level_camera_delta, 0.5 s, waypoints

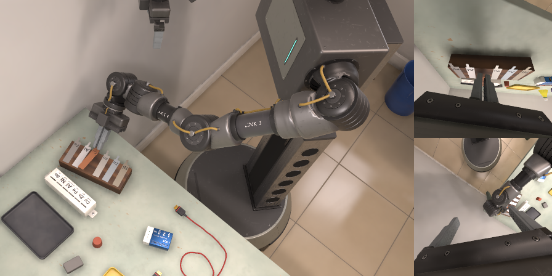R 34 989 884, 0 100 0, 17 0 -99, 110. L -98 1362 716, -28 74 -61, 84 -11 -52, 5. Camera 1436, 15 86 49, 98 -18 0

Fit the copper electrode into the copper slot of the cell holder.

R500500499 L496472451468577443495
